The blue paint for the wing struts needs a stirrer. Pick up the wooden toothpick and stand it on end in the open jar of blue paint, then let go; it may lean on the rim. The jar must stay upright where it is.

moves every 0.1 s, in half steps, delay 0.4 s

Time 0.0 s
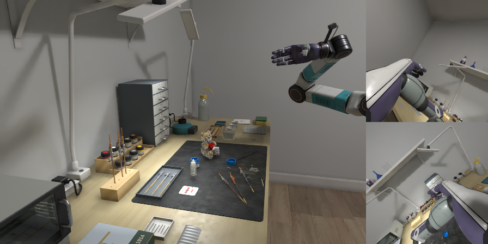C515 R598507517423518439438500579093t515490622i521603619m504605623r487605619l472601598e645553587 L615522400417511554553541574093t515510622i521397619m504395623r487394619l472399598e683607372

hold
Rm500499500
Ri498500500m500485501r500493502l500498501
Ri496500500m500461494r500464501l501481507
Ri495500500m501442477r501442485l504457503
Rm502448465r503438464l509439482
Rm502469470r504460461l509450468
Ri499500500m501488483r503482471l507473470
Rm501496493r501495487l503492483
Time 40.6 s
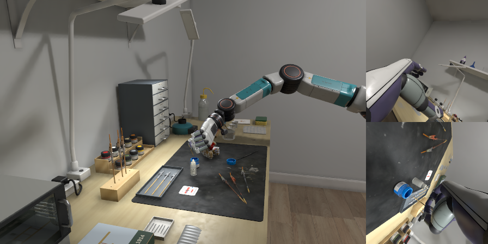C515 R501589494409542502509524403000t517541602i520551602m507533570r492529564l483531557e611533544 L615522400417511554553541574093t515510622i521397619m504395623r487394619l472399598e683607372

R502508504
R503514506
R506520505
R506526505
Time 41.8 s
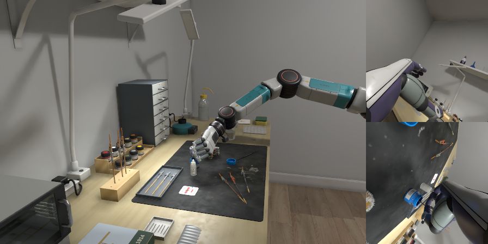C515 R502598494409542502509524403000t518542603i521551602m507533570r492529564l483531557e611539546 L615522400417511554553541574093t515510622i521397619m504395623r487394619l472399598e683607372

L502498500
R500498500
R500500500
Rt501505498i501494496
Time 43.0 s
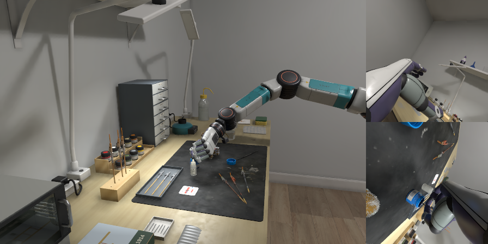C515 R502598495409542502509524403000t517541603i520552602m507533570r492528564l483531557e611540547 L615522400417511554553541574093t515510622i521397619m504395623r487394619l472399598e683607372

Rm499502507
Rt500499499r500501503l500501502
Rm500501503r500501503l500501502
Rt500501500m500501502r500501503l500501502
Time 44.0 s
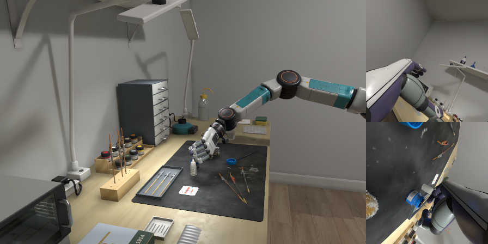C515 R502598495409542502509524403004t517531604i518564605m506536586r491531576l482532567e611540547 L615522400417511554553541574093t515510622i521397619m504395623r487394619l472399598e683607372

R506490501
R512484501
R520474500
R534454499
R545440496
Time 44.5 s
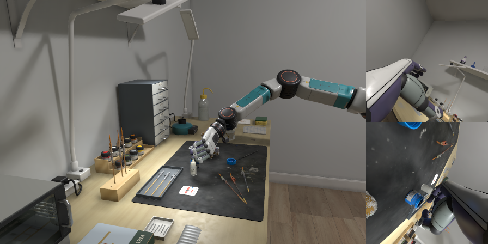C515 R503598494409542502509524403006t517530604i518565605m506536587r491531578l481532570e611539547 L615522400417511554553541574093t515510622i521397619m504395623r487394619l472399598e683607372

R551434495
R549438497
R536454499
R524470502
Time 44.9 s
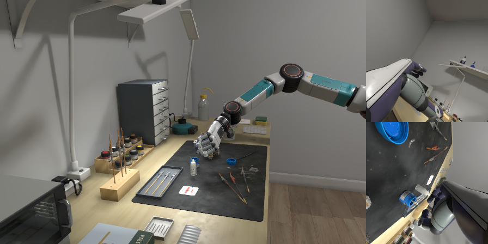C515 R509590495409542502509524403006t517530604i518565605m506536587r491531578l482532570e614533550 L615522400417511554553541574093t515510622i521397619m504395623r487394619l472399598e683607372

R512486501
R504494502
hold
hold
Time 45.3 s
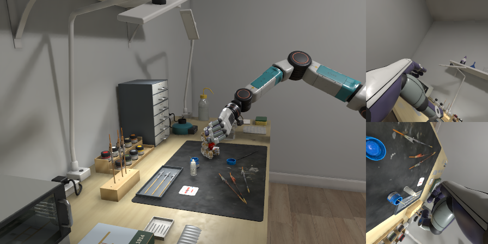C515 R518579494409541502509524403006t517530604i518565605m506536587r491531578l481532570e622520553 L615522400417511554553541574093t515510622i521397619m504395623r487394619l472399598e683607372

hold
hold
hold
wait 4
L502498502
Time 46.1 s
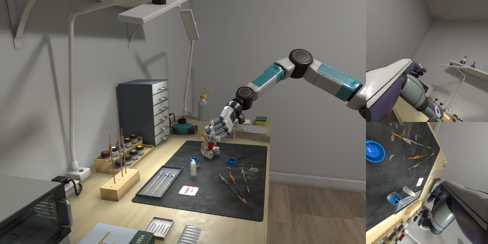C515 R519578494409542502509524403006t517530604i518565605m506536587r491531578l481532570e623518553 L615522400417511554553541574093t515510622i521397619m504395623r487394619l472399598e683607372

hold
R500500500 L500500500
R500498502 L500500500
hold
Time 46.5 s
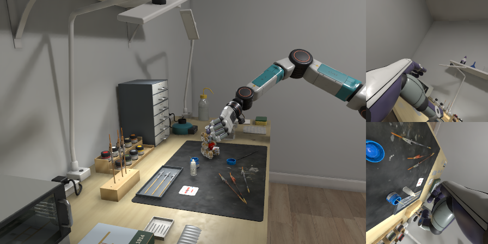C515 R519578494409542502509524403006t517530604i518565605m506536587r491531578l481532570e623518553 L615522400416511554553541574093t515510622i521397619m504395623r487394619l472399598e683607372

L500498502
hold
hold
L502500498
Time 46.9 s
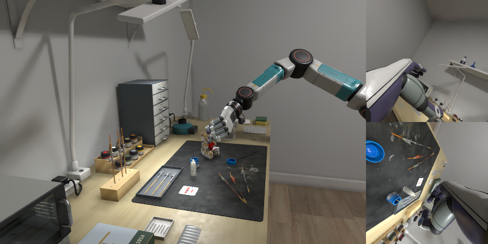C515 R519578494409542502509524403006t517530604i518565605m506536587r491531578l481532570e624518553 L615522400417511554553541574093t515510622i521397619m504395623r487394619l472399598e683607372

hold
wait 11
R502498500
hold
L500500500
done
